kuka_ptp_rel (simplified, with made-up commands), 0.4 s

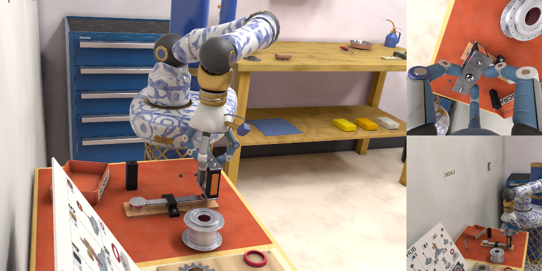R joints 109 -68 95 90 68 85 42, 516 223 106, 0 0 -100, 51 -86 0, 38, tips 0 -31 132, 22 13 132, -21 13 132. Torso joints 509. Base. Camera 1398 366 555, -91 -16 -39, -21 97 9

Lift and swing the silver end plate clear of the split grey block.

PTP_REL {A1 0.01, A2 0.40, A3 -0.69, A4 -0.26, A5 -0.39, A6 0.76, A7 0.00}
GRIP(34.0)
